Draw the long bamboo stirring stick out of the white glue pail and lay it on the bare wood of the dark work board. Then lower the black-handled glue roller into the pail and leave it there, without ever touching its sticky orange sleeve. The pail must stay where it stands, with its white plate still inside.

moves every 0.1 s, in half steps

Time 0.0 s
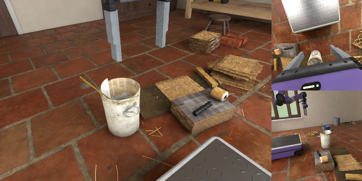C534 R497537338500600500419500442110e573485303

R500498500500500500460
R497498503501498502460
R492498509501492504460
R487498519501484508470
R481498532502478512500
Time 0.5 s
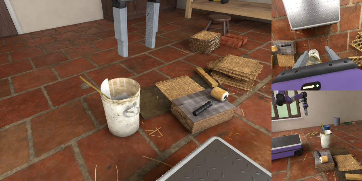C534 R495537342495600500424497435060e573485304

R475498538503474516500
R469496540502470518500
R471496541502468518500
R471496541504468518500e506492525
R471498541504470518500e505492528
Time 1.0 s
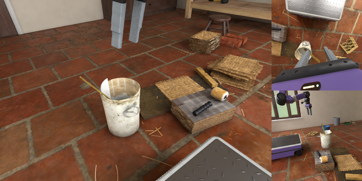C534 R487536353480598499447488416059e573484310

R471496541504470518500
R471496539504468520500
R471496539502468520500
R471496539502470518500
R471496539504470518500
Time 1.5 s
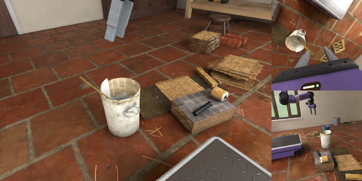C534 R479536364464593492477483404059e572484318

R473496539504470518500
R475496538504470518500
R473496539504468518500
R473496539504468518500
R473496539504470518500
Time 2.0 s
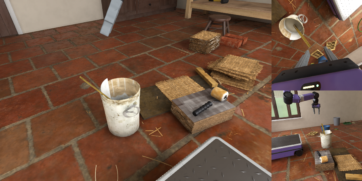C534 R472535374453586482509484402059e567483329

R475496538504470518500
R475496538502470518500
R475496538502470518500
R474494536504470518500
R474494536504470518500
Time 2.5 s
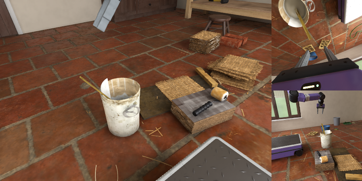C534 R464535385446578468539490409059e561480343

R475496538504470518500
R477496537504470518500
R480496530503474516500
R484496522502482512500
R490496514503490508500
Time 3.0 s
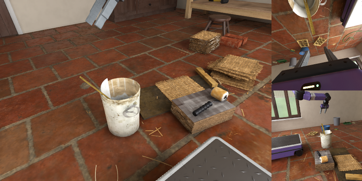C534 R459534393445571457560498420059e552474357

R494496508503494503500
hold
R500498500500500500500
hold
hold
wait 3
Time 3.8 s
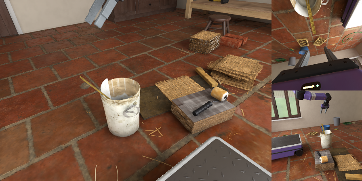C534 R459534394445571457562500421059e550473359

R499496498
hold
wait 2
R500500500
R500508500e501510502
R500520500e503522501
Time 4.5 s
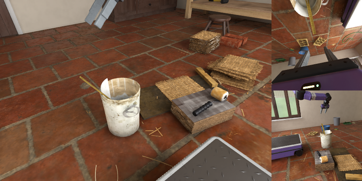C534 R458535394445571457562500421059e550474359

R500530500e502534499
R500538500e500540500
R499548498e497544499
R499550498e497544499
R500544500e499542498
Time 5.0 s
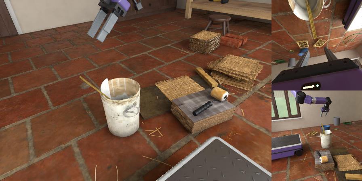C534 R458547394445571457562499421059e550485359

R500538500e500540500
R500536500e500540500
R499536498e502540499
R501538497e502540499
R502536499e500540500
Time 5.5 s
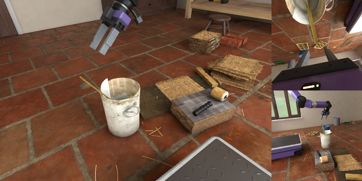C534 R459558393445571457562499421059e550496358

R500536500e500540500
R500538500e500540500
R500536500e500540500
R500536500e500540500
R499538498e500540500
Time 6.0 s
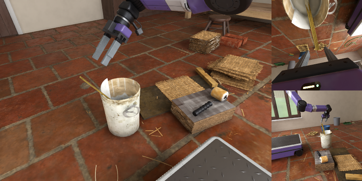C534 R459569394445571457562499421059e550507358

R499538498e500540500
R500536500e500540500
R500538500e500540500
R500536500e500540500
R500532500e503538501
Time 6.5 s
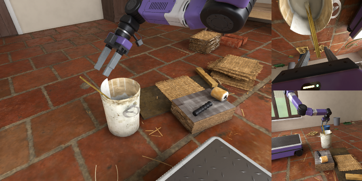C534 R459580394445571457562499421059e550518358

R500524500e505536503
R500514500e503524501
hold
hold
hold
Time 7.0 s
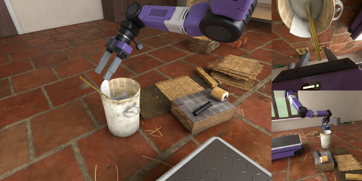C534 R459583394445571457562500421059e551523359

hold
R494506496
R489514491
R482526485
R477534480
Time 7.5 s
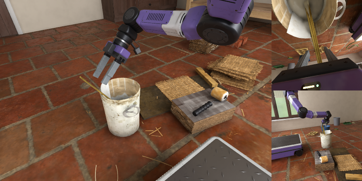C534 R456588391445571456562499421059e549525358

R474536479500502500500
R475532481
R480524484
R486514490
R494506496
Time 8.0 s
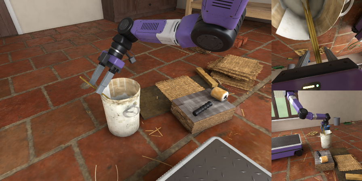C534 R450595387445571457561499421059e545528356

hold
hold
R500498500501500502460
R500498500501500502460
R500498500500500500460
R500498500500500500460
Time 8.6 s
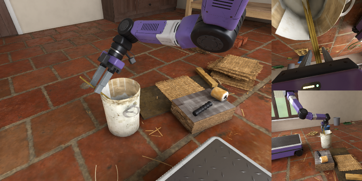C534 R450595387444571457561500421030e545528356

R502498499500500500470
hold
R500498500
hold
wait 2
R497490497
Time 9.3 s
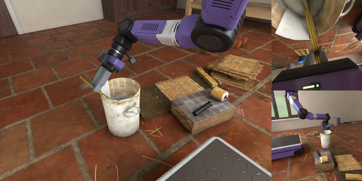C534 R450595387444571457561500421022e545528356

R494480494
R488464489
R483450487
R477438482500500500500
R475430481500502500500
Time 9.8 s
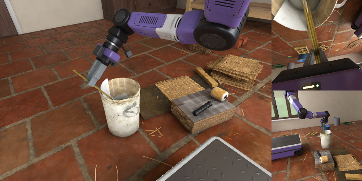C534 R446585384444571457561500421022e547527356

R472420480502502499500
R472412478502500499500
R468410475501498497500
R467412475501500497500
R463416472504500494500
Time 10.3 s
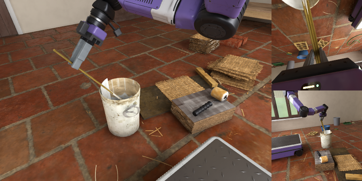C534 R438562378446573459560500420022e548522362

R460420469509500489500e472468543
R457426466513500483500
R455434466515500482500
R463448472512500485500
R474464479507500489500
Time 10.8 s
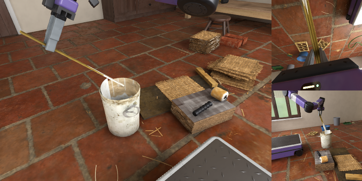C534 R427544370457585468560500420022e537510375

R485478488504500494500
R494488496
R497494499
hold
hold
